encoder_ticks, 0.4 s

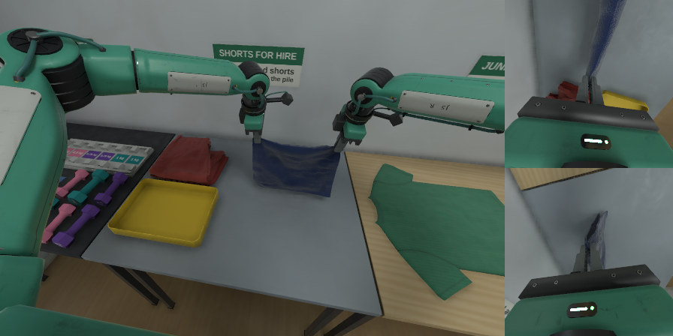R joints 108 35 -109 90 -83 71 -36, 688 -178 1058, 21 5 -98, -98 1 -21, 7. L joints 110 22 -113 85 -79 67 -30, 694 78 1059, 22 -6 -97, -98 -2 -22, 4. Torso joints 657. Base. Head 9 43. Camera 139 12 1453, 72 11 -69, 15 -99 0
3276,2444,802,3072,1099,2858,1633,7,3301,2298,759,3012,1145,2815,1710,4,657,0,0,2048,2145,2539

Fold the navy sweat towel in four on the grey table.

3273,2418,792,3010,1092,2831,1608,8,3289,2276,759,2949,1130,2803,1682,2,655,0,0,2048,2145,2539
